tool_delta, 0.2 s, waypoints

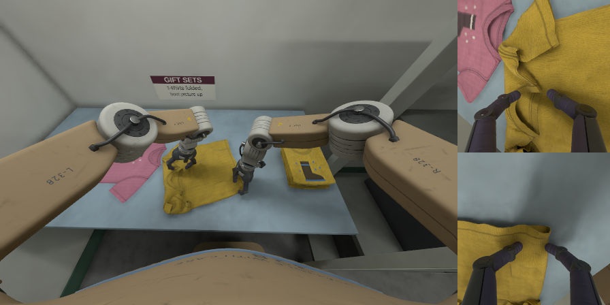R 38 602 288, -19 98 -7, 36 0 -93, 36, tips 0 -27 146, 0 26 146. L -218 581 366, -39 92 1, 87 37 32, 44, tips 0 31 146, 0 -30 147. Base. Head 0 52. Camera 619, 0 79 61, 100 0 0

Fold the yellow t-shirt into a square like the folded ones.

R500501502500500500501t500500500i500500500 L502499504500500500499t500500500i500500501 B500500500
